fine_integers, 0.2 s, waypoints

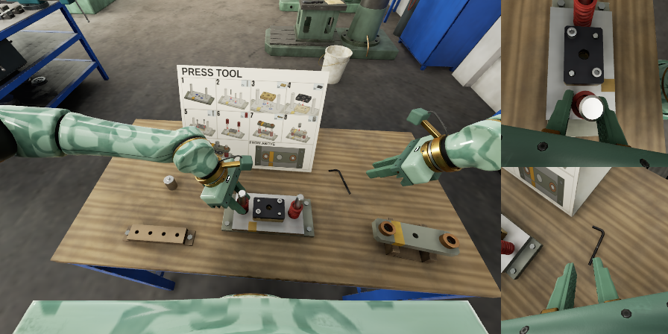R 414 -313 142, 36 34 -87, 70 -71 1, 24. L 358 21 69, -12 -47 -87, -96 27 -1, 31. Base. Head 0 54. Camera 123 0 552, 59 0 -81, 0 -100 0
41365,-31323,14197,-26549,-10927,-7096,2375,35758,2065,6894,16358,-21609,4317,3096,0,0,0,6,9422

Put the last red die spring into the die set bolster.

41361,-31333,14195,-26548,-10927,-7099,2375,35794,2101,6404,16364,-21608,4355,3,1,-5,1,0,9421
